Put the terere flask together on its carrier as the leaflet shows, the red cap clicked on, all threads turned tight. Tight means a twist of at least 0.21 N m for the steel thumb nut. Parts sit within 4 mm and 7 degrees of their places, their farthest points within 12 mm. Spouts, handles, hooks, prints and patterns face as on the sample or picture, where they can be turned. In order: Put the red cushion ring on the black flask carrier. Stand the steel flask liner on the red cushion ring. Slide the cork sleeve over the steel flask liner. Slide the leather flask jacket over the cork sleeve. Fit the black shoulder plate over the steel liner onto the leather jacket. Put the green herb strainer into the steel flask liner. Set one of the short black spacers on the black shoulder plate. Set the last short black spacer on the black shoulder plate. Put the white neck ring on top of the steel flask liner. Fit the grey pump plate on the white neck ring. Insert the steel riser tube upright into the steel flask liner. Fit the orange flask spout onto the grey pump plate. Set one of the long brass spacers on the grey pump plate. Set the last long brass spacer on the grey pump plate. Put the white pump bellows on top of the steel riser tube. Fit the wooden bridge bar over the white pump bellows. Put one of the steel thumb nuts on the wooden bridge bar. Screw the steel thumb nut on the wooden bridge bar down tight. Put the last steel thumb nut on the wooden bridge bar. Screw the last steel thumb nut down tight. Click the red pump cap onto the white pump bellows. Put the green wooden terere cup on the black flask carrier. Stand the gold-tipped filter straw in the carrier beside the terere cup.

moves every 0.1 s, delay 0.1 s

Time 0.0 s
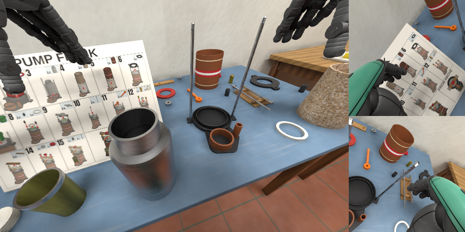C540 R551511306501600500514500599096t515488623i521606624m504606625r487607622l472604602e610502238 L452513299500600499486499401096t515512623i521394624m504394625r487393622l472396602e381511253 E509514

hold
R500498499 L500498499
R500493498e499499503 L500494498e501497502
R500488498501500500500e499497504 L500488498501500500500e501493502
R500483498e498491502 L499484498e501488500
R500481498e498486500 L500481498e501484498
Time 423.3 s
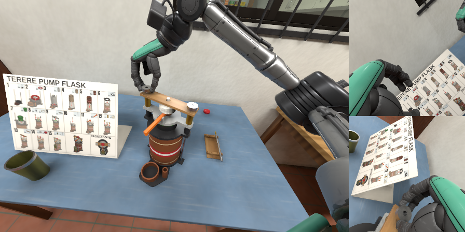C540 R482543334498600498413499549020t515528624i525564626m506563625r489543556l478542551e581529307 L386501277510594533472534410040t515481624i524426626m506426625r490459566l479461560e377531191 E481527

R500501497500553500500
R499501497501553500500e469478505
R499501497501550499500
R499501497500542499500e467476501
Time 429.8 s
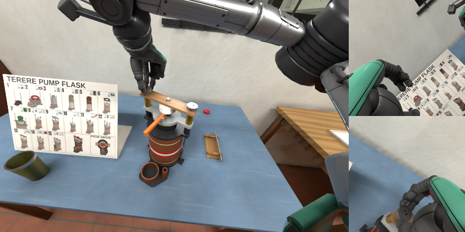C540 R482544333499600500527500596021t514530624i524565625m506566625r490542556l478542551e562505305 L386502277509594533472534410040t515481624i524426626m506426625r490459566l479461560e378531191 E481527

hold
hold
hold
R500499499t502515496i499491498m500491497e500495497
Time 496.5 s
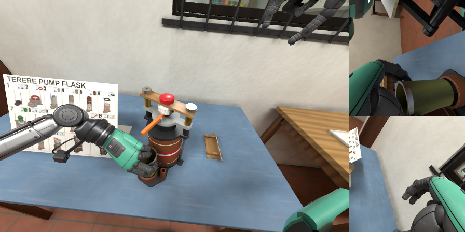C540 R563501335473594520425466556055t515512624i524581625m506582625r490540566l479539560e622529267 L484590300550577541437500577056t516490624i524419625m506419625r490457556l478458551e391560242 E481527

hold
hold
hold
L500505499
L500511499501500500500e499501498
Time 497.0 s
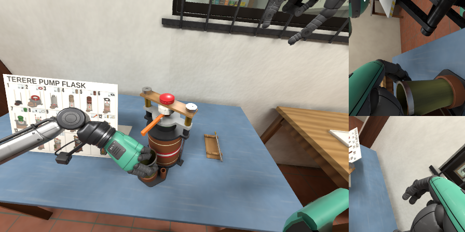C540 R563501335473594520425466556055t515512624i524581625m506582625r490540566l479539560e622529267 L484592300550576541437500577056t516490624i524419625m506419625r490457556l478458551e391561242 E481527

L500514499
L499512500501501500500
L499508500
L500502499
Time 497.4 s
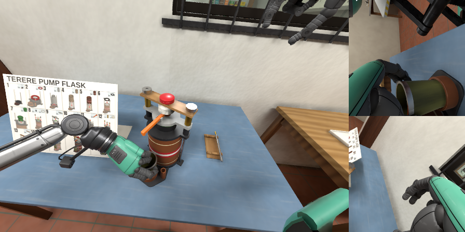C540 R563501335473594520425466556055t515512624i524581625m506582625r490540566l479539560e622529267 L484597300550576542437499578056t516490624i524419625m506419625r490457556l478458551e391562241 E481527

Lt500476497
hold
hold
L500500500t500482498i499508499m500509498
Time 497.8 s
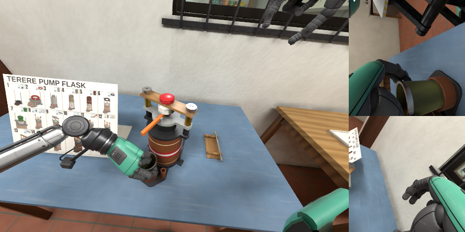C540 R563501335473594520425466556055t515512624i524581625m506582625r490540566l479539560e622529267 L484597300550576542437499578056t515490624i524419625m506419625r490457556l478458551e391562241 E481527

Lt500494500i500503500m500503500
Lt500501500i500499500m500499500
Lt500501500i500499500m500499500
Lt500501500i500498500m500498500
Lt500502500i500497500m500498500
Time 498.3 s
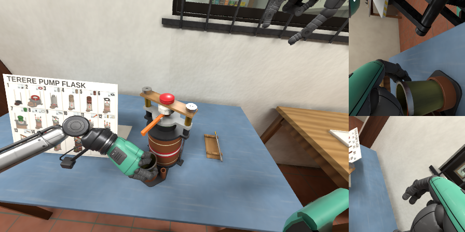C540 R563501335473594520425466556055t515512624i524581625m506582625r490540566l479539560e622529267 L484597300550576541437499578060t515493624i524417625m506417625r490457556l478458551e391562241 E481527

Lt500505500i500494500m500494500r500501501l500501501
Lt500505500i500494500m500493500r500503503l500500503
Lt500503500r500502506l500501504
Lr500501504l501503504
L500498500r500500503l501502505
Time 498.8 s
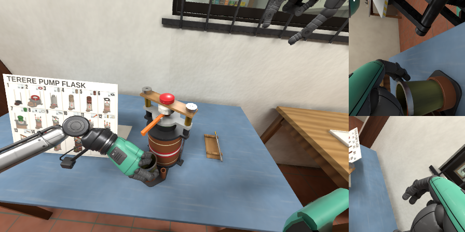C540 R563501335473594520425466556055t515512624i524581625m506582625r490540566l479539560e622529267 L484597300550576541437499578072t515497625i524411625m506410626r490460559l478459554e391562241 E481527

L500490500t500499500r500499504
L500481500
L500476500r500500502l500500502
L500477500r500500502
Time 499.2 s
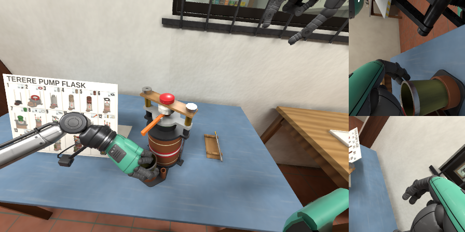C540 R563501335473594520425466556055t515512624i524581625m506582625r490540566l479539560e622529267 L484593300550576542437499578072t515497625i524410625m506410625r490459564l479461558e391561241 E481527

L500485500
Lr500500501
hold
hold
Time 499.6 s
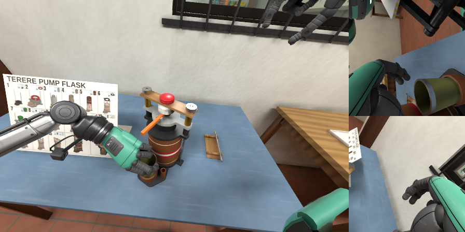C540 R563501335473594520425466556055t515512624i524581625m506582625r490540566l479539560e622529267 L484587300550576542437499578072t515497625i524410625m506410625r490459566l478461560e390559242 E481527

R500510502498498500500t500506500i500494500m500495500 L495497491
R500522505494496500500t500512500i500489500m500489500 L489493482e488492483
R501538509490493501500t500512500i500488500m500489500 L485490474
R501550511487490501500t500511500i500489500m500489500 L482488471
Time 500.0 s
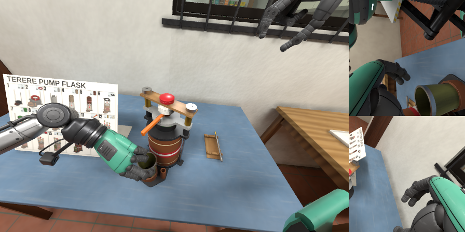C540 R562508336472595514423469555039t515520624i524573625m506574625r490540566l479539560e622530267 L481585295550576542437498578072t515497625i524410625m506410625r490459566l478461560e388558239 E481527

R501558514485489501500t500505500i500495500m500496500 L478485471498497500500
R501560515484488500500t500503500i500496500m500496500 L473479475496492499500
R501561514484488499500t500499500i500499500m501500500 L465469483493482498500
R500561513484489498500t501508498i500495499m500496499r500500499l500500499 L458461490489474497500
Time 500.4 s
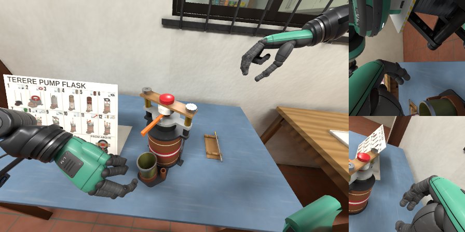C540 R563532341471595488414480547024t515527624i524565625m506567625r490540566l479539560e622532267 L471578284547577543431502572072t515497625i524410625m506410625r490459566l478461560e381553224 E481527

R499560514485489497500t500502500i500499500m500498500r500501500l501500500 L454456494487470496500
R499561514485488495500t500506499i500497499m500498499r500500499e485496528 L454455496487469495500
R499562514486488494500t501513496i499494498m500494498r500500497l500501498e481495531 L454455497488468495500
R499561513487489492500t500499501i500502501m500500501r499500500l500500501 L453455497488469495500
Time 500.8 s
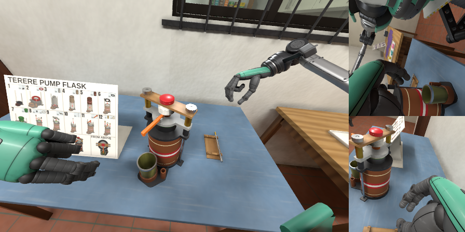C540 R563559346480590462406494535016t515532623i524562625m506564624r490540566l479539559e617532277 L451560282531583547407516534072t515497625i524410625m506410625r490459566l478461560e376541203 E481527

R499562513487489491500i500504501r500500501l500500501 L453456496488469494500
R499561513487488491500 L453454496489469493500
R499560511488489491500 L453455496490469492500
R499556509490491492500 L453456496490469492500e507493479
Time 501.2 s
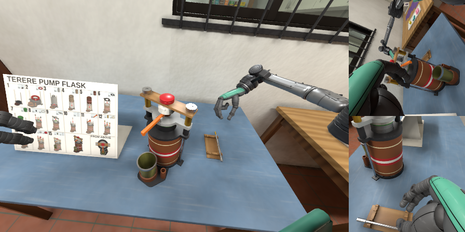C540 R564584350498582443402510518019t515530625i523564625m506564625r490540566l479539560e604533293 L431541280518588543404526487072t515497625i524410625m506410625r490459566l478461560e379532185 E481527

R499544506494494495500t500499500 L453456496491469491500e505497487
R500530503498497497500 L453456496492469490500
R501515501 L453456496492469489500
L453456496492469489500
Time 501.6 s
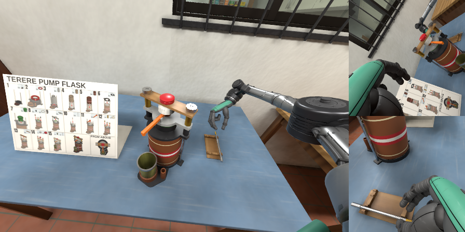C540 R564601352508577436402518509020t515530625i523564625m506564625r490540566l479539560e590541303 L410523279512592538425534443072t515497625i524410625m506410625r490459566l478461560e381529178 E481527

L454457496493469490500
L456460497494471490500
L465468498495477492500
L476478499496484494500
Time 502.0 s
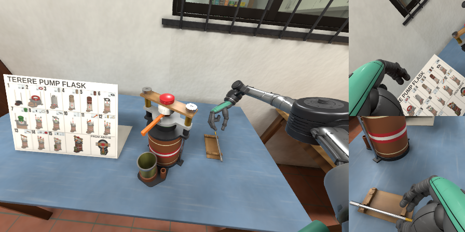C540 R564601352508577437402518510020t515529625i523564625m506564625r490540566l479539560e590542303 L391505277511593534462536415072t515497625i524410625m506410625r490459566l478461560e379530184 E481527

L488489500498491498500
hold
hold
hold
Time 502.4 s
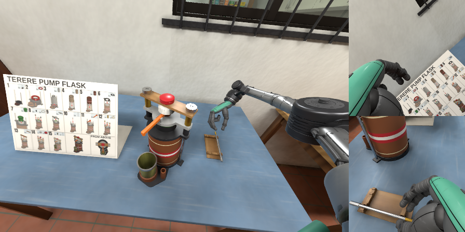C540 R564601352508577437402518510020t515529625i523564625m506564625r490540566l479539560e590542303 L386501277510594533473534410072t515497625i524410625m506410625r490459566l478461560e378531191 E481527

hold
L500500500
R499504500
R499511500
R499517500
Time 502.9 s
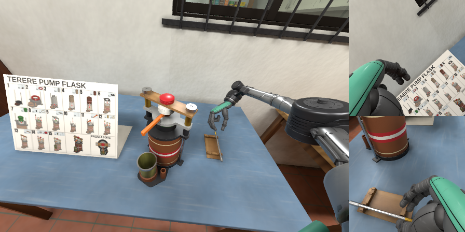C540 R564602352508577437402518510020t515529625i523564625m506564625r490540566l479539560e589542303 L386501277510594533473534410072t515497625i524410625m506410625r490459566l478461560e378531191 E481527

R499518500
R499517500
R500515500
R501511500
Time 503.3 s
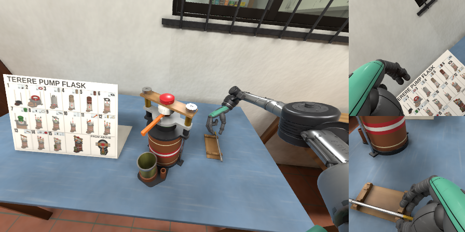C540 R563610352508577437402518510020t515529625i523564625m506564625r490540566l479539560e587546304 L386501277510594533473534410072t515497625i524410625m506410625r490459566l478461560e378531191 E481527

R500505500
hold
hold
Rt500504500i500499501m500497500
Rt500506500i500497501m500495500
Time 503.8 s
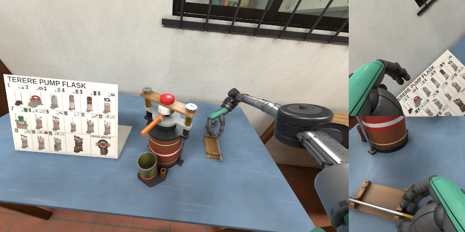C540 R563611352508577437402518510020t515529625i523563625m506564625r490540566l479539560e585547305 L386501277510594533473534410072t515497625i524410625m506410625r490459566l478461560e378531191 E481527

Rt500506500i500496501m500495500
Rt500505500i500494500m500495500
Rt500505500i500493500m500495500
Rt500505500i500496500m500494500
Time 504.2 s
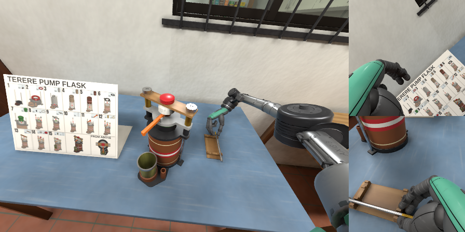C540 R563611352507577437402518510008t515536625i524560626m506558626r490540566l479539560e585547305 L386501277510594533473534410072t515497625i524410625m506410625r490459566l478461560e378531191 E481527

Rt500501500i500499499m500494500
Rt500505498i499495498m500498498
Rt500507497r500500497l500500498
hold
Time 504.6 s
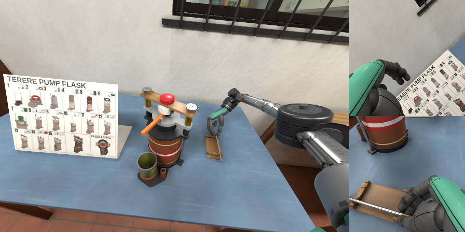C540 R563612352508577437402518510004t516537625i524556626m506555626r490540566l479539560e585547305 L386501277510594533473534410072t515497625i524410625m506410625r490459566l478461560e378531191 E481527

Ri500498500m500497499r500500497l500500497
R500498500t500505499r500501498e501495500
R500495499r500501498l500501498
R500490498
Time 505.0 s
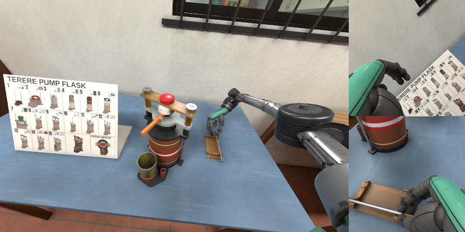C540 R563611352508577437402518510002t516538624i524555626m507556626r490540562l479539557e585547305 L386501277510594533473534410072t515497625i524410625m506410625r490459566l478461560e377531191 E481527

R500485497m499496498
R499481495i499500500
R499478492
R499473490501500500500t499503499i499498499
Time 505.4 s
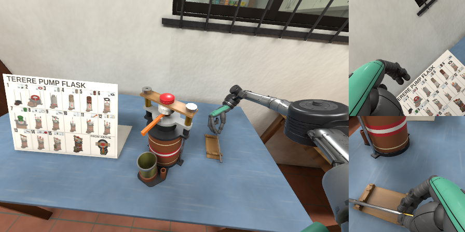C540 R563606351508577437402518510000t516539624i524553626m506556626r490541561l478540555e590543303 L387501277510594533473534410072t515497625i524410625m506410625r490459566l478461560e377531191 E481527

R499470488
R498469484503500501500
R499470482505500501500e528484477
R499471481507500501500
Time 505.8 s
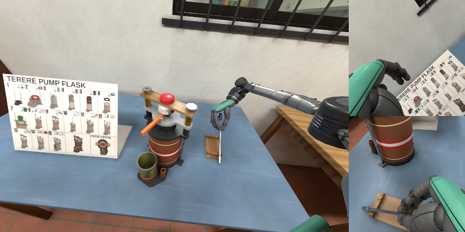C540 R563594345508579439402518510000t516539624i523552625m506555625r490541561l478540555e600537296 L386501277510594533473534410072t515497625i524410625m506410625r490459566l478461560e378531191 E481527

R498473480508500501500
R498476480510500502500
R499477481512500502500
R499479483513500502500
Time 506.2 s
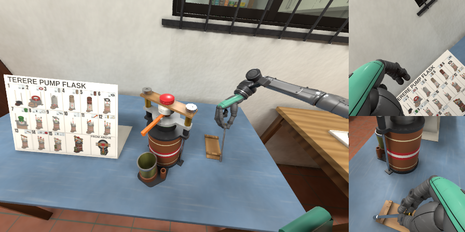C540 R562583338507586449402515512000t516539624i523552625m506555625r490541561l478540555e612533285 L386501277510594533473534410072t515497625i524410625m506410625r490459566l478461560e378531191 E481527

R499481484514500502500
R499482487514500502500
R499483489514500502500
R500484491514500502500
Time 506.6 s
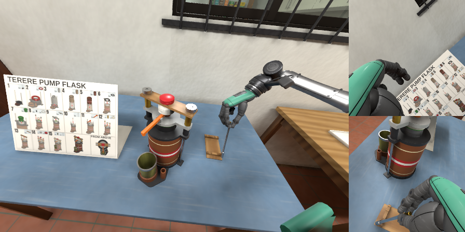C540 R561576332504595468401509514000t516539624i523552625m506555625r490541561l478540555e620534273 L386501277510594533473534410072t515497625i524410625m506410625r490459566l478461560e378531191 E481527

R500485493514500502500
R500487494512500502500
R500490495510500502500t498503499m500498499
R500491497508500502500
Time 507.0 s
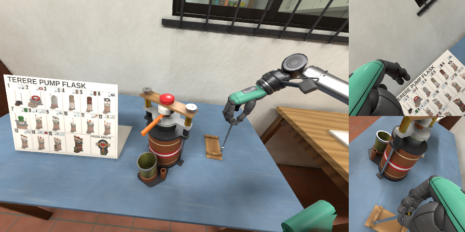C540 R561570330502599488401504516000t516539624i523552625m506555625r490541561l478540555e624536263 L386501277510594533473534410072t515497625i524410625m506410625r490459566l478461560e378531191 E481527

R500493498506500501500
R500495498505500500500
R500497498503500500500
hold
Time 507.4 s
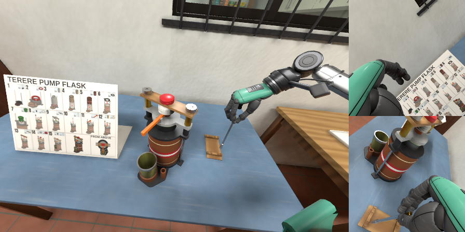C540 R561567329500600498401501516000t515539624i523552625m506556625r490541561l478540555e625538259 L386501277510594533473534410072t515497625i524410625m506410625r490459566l478461560e378531191 E481527

R500499500
hold
L500500500
hold
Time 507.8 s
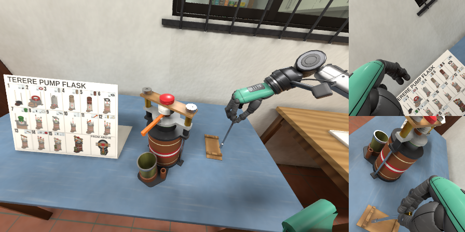C540 R561566329500600499401500516000t515539624i523552625m506556625r490541561l478540555e625538259 L386501277510594533473534410072t515497625i524410625m506410625r490459566l478461560e378531191 E481527

R500498499501502500500
R500495498501504500500
R499489497500507500500e501504496
R499483496500510500500e501504495
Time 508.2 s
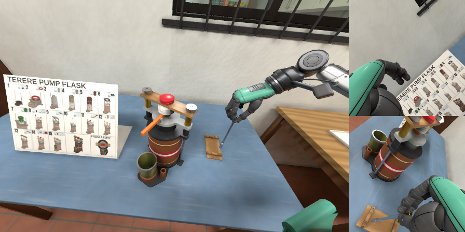C540 R561565328500600500402500519000t515539624i523552625m506556625r490541561l478540555e625538258 L386501277510594533473534410072t515497625i524410625m506410625r490459566l478461560e378531190 E481527

R498476494500515500500e501503494
R497470492500519499500e501502494
R496465490500524499500
R495459489501528499500
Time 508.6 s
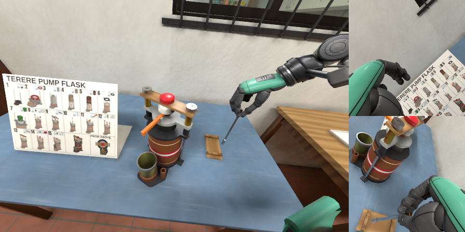C540 R560556326501600500408501539000t515539624i523552625m506556625r490541561l478540555e626539255 L387501277510594533473534410072t515497625i524410625m506410625r490459566l478461560e377531191 E481527

R493456487501531499500
R491455486500533499500
R488456485500535499500
R485460485500535499500t498504499m500497499r500500499l501500499
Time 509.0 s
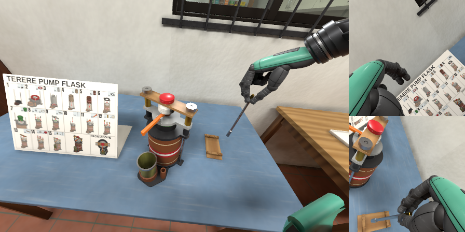C540 R557538321503600500433501574000t515539624i523552625m506556625r490541561l478540555e625536258 L387501277510594533473534410072t515497625i524410625m506410625r490459566l478461560e377531191 E481527

R480466484500535499500
R475472484499534499500e478465538
R473480485499531499500e475463535
R473487486499526499500e475462526
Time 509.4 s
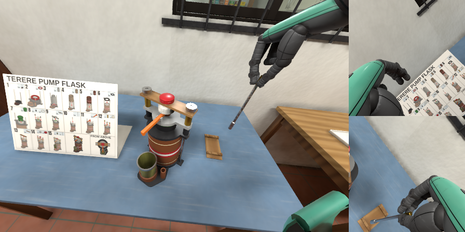C540 R550523314504600499478502597000t515539625i523552625m506556626r490541560l479540555e619525272 L387501277510594533473534410072t515497625i524410625m506410625r490459566l478461560e377531191 E481527

R471493486498524499500e476455513
R464495484498527499500e470439501
R457498481499532498500e458429496
R450503479499535498500e445431496
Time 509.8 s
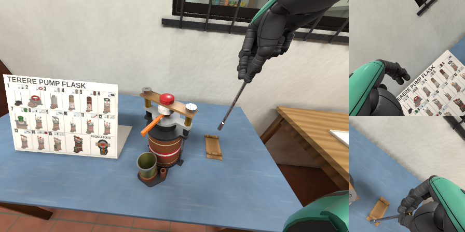C540 R537520308505600496516503599000t515539625i523552625m506556626r491541560l479540555e608505278 L386501277510594533473534410072t515497625i524410625m506410625r490459566l478461560e377531191 E481527

R447510478499535499500e436442498
R448518478499533500500e434457501
R452524479499529500500e436470503
R459532481499525500500
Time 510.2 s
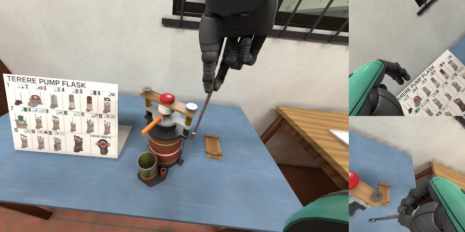C540 R516523299505600493562503579000t515539625i523552625m506556626r491541560l479540555e583480278 L387501277510594533473534410072t515497625i524410625m506410625r490459566l478461560e378531191 E481527

R465537483499521500500
R473541488499516500500
R480541494499512500500
R488540500499508501500m500496498
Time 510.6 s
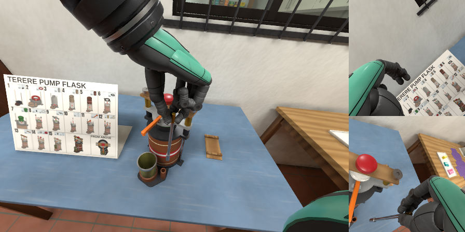C540 R501539293504600491583502555000t515539625i523552625m506556626r491541560l479540555e561476280 L386501277510594533473534410072t515497625i524410625m506410625r490459566l478461560e378531191 E481527

R494538505499504501500e485507509
R499532508e491507508
R501525510
R501516511
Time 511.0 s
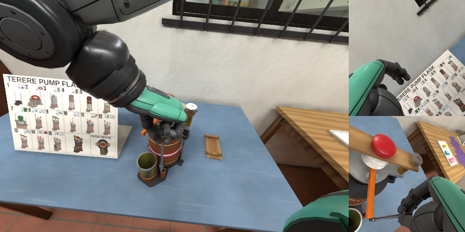C540 R498554294503599490587502549000t515539625i523552625m506556625r491541560l479540555e553478284 L386501277510594533473534410072t515497625i524410625m506410625r490459566l478461560e378531191 E481527

R501510510
R501505508
R501503506
R500501503501500500500
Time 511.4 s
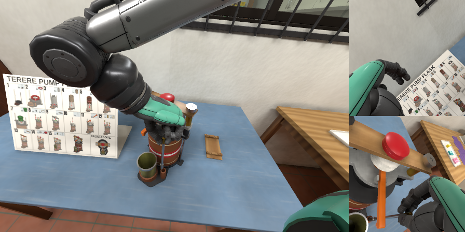C540 R498560298503599489587503549000t515539625i523552625m506556625r491541560l479540555e553481287 L387501277510594533473534410072t515497625i524410625m506410625r490459566l478461560e378531191 E481527

R500500501
hold
hold
hold
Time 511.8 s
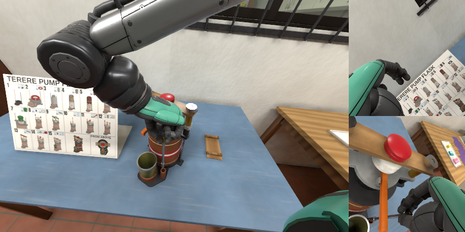C540 R498560299503599490587502549000t515539625i523552625m506556625r491541560l479540555e553481287 L386501277510594533473534410072t515497625i524410625m506410625r490459566l478461560e378531191 E481527

R501500499
R501501499
R501502498
R501502498
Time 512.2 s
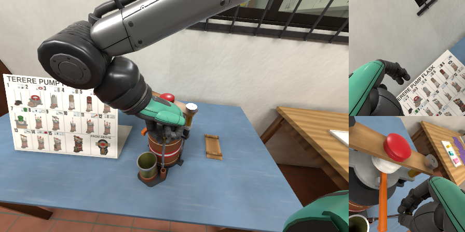C540 R498560299503599490587502549000t515539625i523552625m506556625r491541560l479540555e553481287 L386501277510594533473534410072t515497625i524410625m506410625r490459566l478461560e378531191 E481527

R501502498
R501502499
R501502499
R501502499
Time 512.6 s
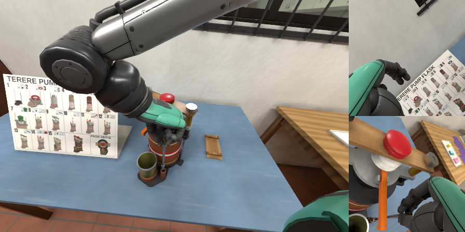C540 R499562298503599490587502549000t515539625i523552625m506556625r491541560l479540555e553481288 L386501277510594533473534410072t515497625i524410625m506410625r490459566l478461560e378531191 E481527

hold
hold
hold
R500500500
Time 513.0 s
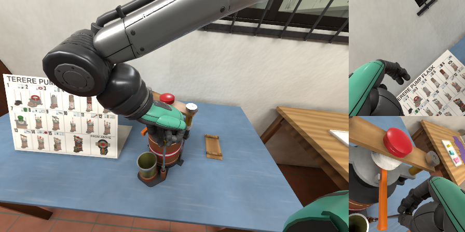C540 R499562298503599490587502549000t515539625i523552625m506556625r491541560l479540555e553481288 L386501277510594533473534410072t515497625i524410625m506410625r490459566l478461560e378531191 E481527

R500501500
R501502500
R501502500
R500502500
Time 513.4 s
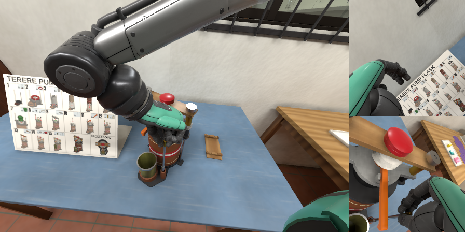C540 R499563298503599490587502549000t515539625i523552625m506556625r491541560l479540555e553481288 L386501277510594533473534410072t515497625i524410625m506410625r490459566l478461560e378531191 E481527

R500502499
R501502499
R501502500
R500502500t500503499
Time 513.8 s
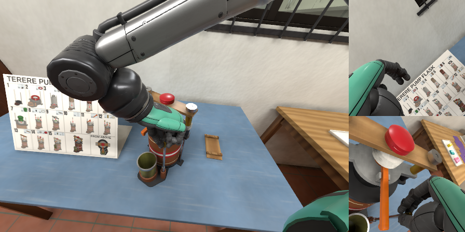C540 R499564298503599490587502549000t515539625i523552625m506556625r491541560l479540555e552482288 L386501277510594533473534410072t515497625i524410625m506410625r490459566l478461560e378531191 E481527

R500502500
hold
hold
hold
